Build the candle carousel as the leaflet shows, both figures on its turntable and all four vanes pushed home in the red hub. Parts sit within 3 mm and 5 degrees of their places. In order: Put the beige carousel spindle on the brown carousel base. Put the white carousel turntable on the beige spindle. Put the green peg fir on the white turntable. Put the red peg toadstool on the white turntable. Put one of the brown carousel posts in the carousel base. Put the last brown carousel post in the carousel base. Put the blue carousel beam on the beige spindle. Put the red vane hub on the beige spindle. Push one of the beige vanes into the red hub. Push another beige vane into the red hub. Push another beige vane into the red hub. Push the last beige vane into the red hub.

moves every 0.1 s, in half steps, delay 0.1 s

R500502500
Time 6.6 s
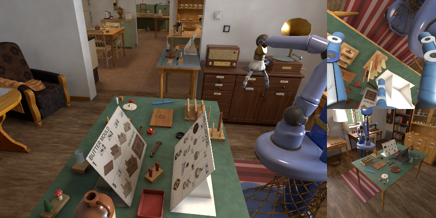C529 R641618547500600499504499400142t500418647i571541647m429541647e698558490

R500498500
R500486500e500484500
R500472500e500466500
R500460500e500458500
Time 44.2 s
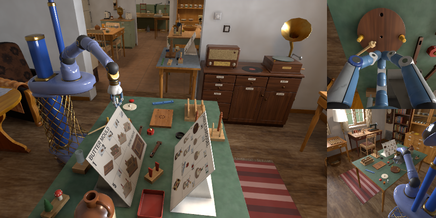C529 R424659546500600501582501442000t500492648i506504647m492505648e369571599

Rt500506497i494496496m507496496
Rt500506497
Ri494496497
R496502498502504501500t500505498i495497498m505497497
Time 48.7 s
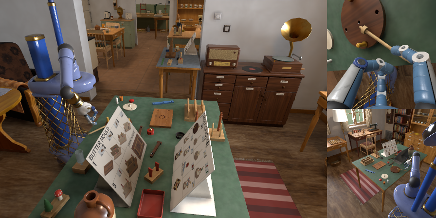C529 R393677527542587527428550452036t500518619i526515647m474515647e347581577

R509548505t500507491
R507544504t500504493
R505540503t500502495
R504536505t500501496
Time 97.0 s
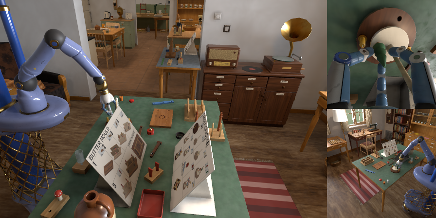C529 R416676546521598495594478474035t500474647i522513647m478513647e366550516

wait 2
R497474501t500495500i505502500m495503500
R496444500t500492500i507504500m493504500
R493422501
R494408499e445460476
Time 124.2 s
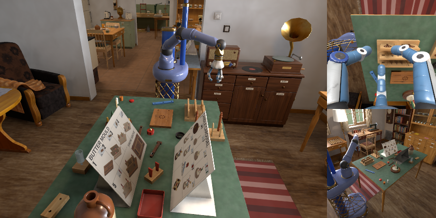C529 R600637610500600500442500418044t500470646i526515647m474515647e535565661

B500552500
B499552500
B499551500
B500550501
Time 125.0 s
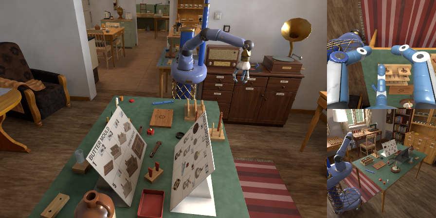C529 R646637606500600500442500418044t500470646i526515647m474515647e581565657

B500546501
B500545500
B500544500
B499542500
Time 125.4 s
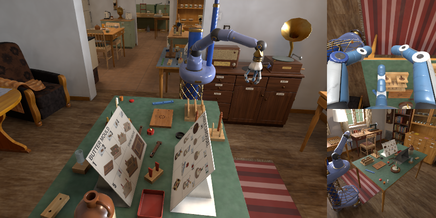C529 R664637604500600500443500418044t500470646i526515647m474515647e601565655

B499540500
B500539501
B500537501
B500535500
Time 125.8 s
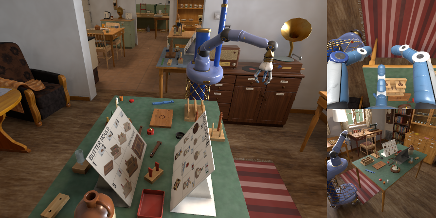C529 R684637603500600500443500418044t500470646i526515647m474515647e620565654

B500532500
B500531500
B500529500
B500526500
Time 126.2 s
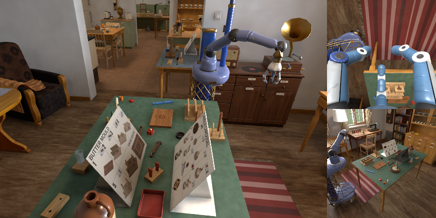C529 R698637602500600500443500418044t500470646i526515647m474515647e634565653

B500524501
B500522500
B500519500
B500516500
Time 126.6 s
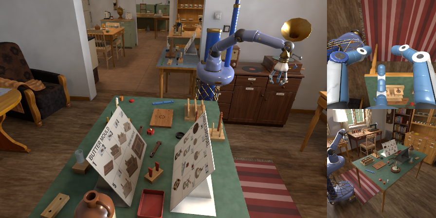C529 R708637601500600500443500418044t500470646i526515647m474515647e645565652

B500514500
B500512500
B500509500
B500506500
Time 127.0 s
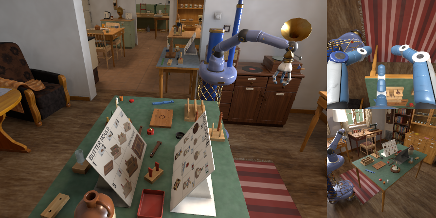C529 R715637600500600500443500418044t500470646i526515647m474515647e651565651

B500504500
hold
hold
hold
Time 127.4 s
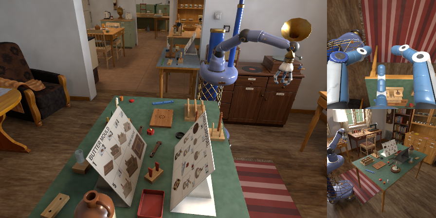C529 R716637600500600500443500418044t500470646i526515647m474515647e653565651

hold
B500503496
B500507489
B500510483
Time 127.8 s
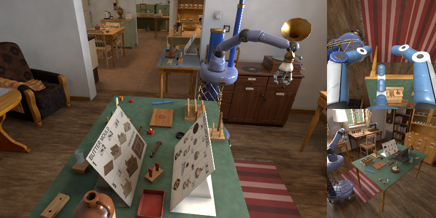C529 R715636599500600500442500419044t500470646i526515647m474515647e653565651

B500513477
B500518470
B500522464
B500525459
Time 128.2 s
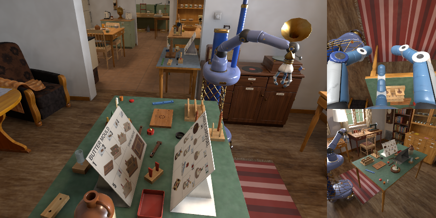C529 R711636592500600500436500423044t500470646i526515647m474515647e654565649

B500528453
B500532447
B500535442
B501537438
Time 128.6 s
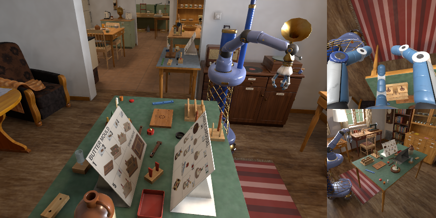C529 R702637579500600500425500434044t500470646i526515647m474515647e654565644

B501540434
B501542430
B502544427
B503546423
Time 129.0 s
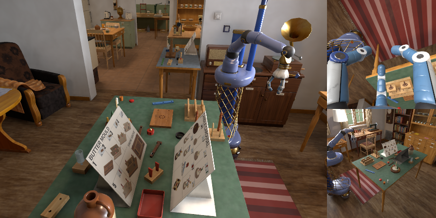C529 R688636566500600500413500450044t500470646i526515647m474515647e653565638

B505548418
B505549418
B503550419
B501549418
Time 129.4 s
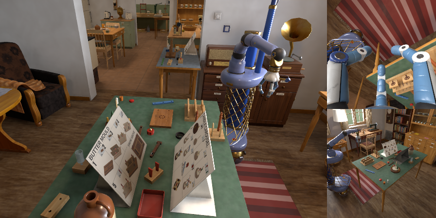C529 R665637551500600501404500474044t500470646i526515647m474515647e653571626

R499500484 B500548419
B500549419
R497498485 B501548419
R494496486498500499500 B501548420
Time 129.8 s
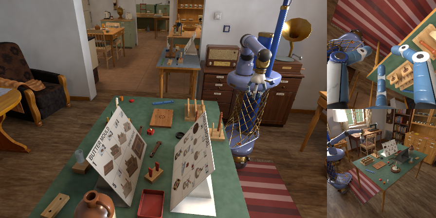C529 R641636544500600500400500499044t500470646i526515647m474515647e648572618

B501546423
B502545425
B502544428
B501542430
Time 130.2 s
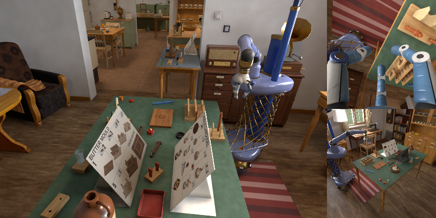C529 R616636542500600500402500522044t500470646i526515647m474515647e641572613

R493500487 B501539435
B501537439
B503537439
R537486499 B500533448
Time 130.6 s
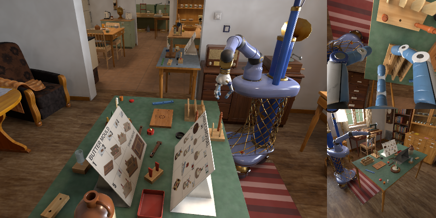C529 R590638545502600500409502541044t500470646i526515647m474515647e635570611

R527490500 B498526458
R498506504 B500522460
B501520465
B500517472
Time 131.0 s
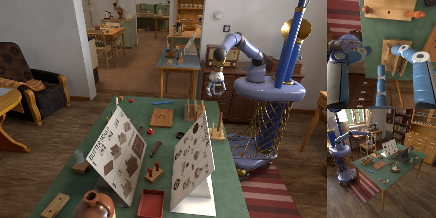C529 R581636549500600500415500553044t500470646i526515647m474515647e631566610

R504502497 B499514478
B500510484
B500506490
hold
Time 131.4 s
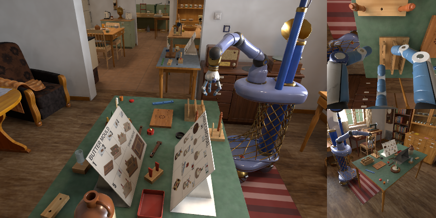C529 R577636552500600500418500558044t500470646i526515647m474515647e629566610

hold
hold
hold
R502502496 B501502500
B506511500
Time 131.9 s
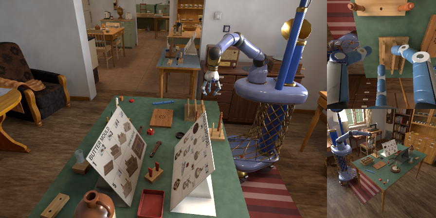C529 R576636552500600500419500558044t500470646i526515647m474515647e628566610

B514523500
B521536502
B526545508
B528542510
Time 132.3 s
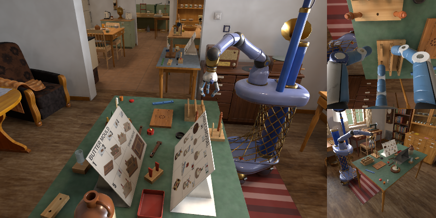C529 R572636545499600500420499560044t500470646i526515647m474515647e623565606

B520527502
B507510498
hold
hold
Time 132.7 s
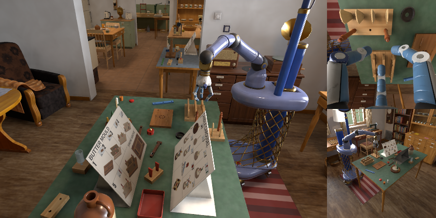C529 R561637532500600500419500558044t500470646i526515647m474515647e612565594

hold
hold
hold
hold
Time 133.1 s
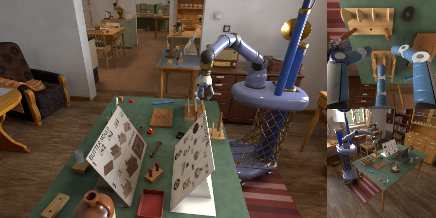C529 R562636533500600500419500558044t500470646i526515647m474515647e613565595

hold
hold
R488526498t500504501i495498500m505497500
R473550495
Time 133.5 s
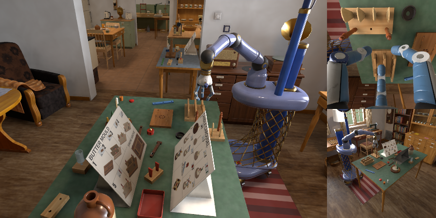C529 R562636533500600500419500559044t500470646i526515647m474515647e613565595

R469570495500498500500t500502500i498499499m501499500
R474580498t500505498i494496498m505497498
R486576497t500502500i499499500m501500500
R496566498
